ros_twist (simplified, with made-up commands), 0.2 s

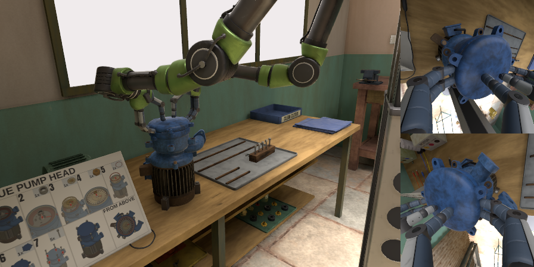R 586 -26 321, 16 42 -89, -34 -82 -45, 47, tips 0 -34 145, 12 30 146, -12 30 146. L 623 86 319, -9 -44 -90, -20 -87 44, 47, tips 0 34 145, 12 -31 147, -12 -29 146. Base. Camera 5 854 592, 47 -83 -31, -87 -48 -4

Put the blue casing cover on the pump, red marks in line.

right_twist: {linear: {x: 0.000, y: -0.010, z: 0.000}, angular: {x: 0.00, y: 0.00, z: 0.00}}
right_gripper: {position: 0.045}
right_thumb: {thumb_x: 0.000, thumb_y: 0.000, thumb_z: 0.000}
right_index: {index_x: 0.000, index_y: 0.010, index_z: 0.000}
right_middle: {middle_x: 0.000, middle_y: 0.015, middle_z: 0.002}
left_twist: {linear: {x: 0.002, y: 0.006, z: -0.001}, angular: {x: 0.00, y: 0.00, z: 0.00}}
left_gripper: {position: 0.047}
left_thumb: {thumb_x: 0.000, thumb_y: 0.000, thumb_z: 0.000}
left_index: {index_x: 0.000, index_y: -0.007, index_z: -0.001}
left_middle: {middle_x: 0.000, middle_y: -0.022, middle_z: 0.004}
cmd_vel: {linear: {x: 0.000, y: 0.000}, angular: {z: 0.00}}
